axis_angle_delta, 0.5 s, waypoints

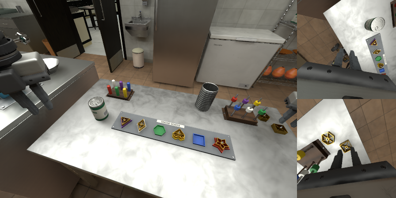R 438 -541 59, 0 0 -100, -48 -88 0, 26. L 315 285 233, 0 0 -100, 59 -81 0, 20. Base. Head 3 43. Camera 123 4 451, 73 4 -68, 5 -100 0

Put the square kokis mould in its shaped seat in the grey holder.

right position: 0.0 0.0 -2.5
left position: -0.1 0.0 0.0; rotation: 0.26 0.95 0.20 0.1
base: 0.0 0.0 0.0
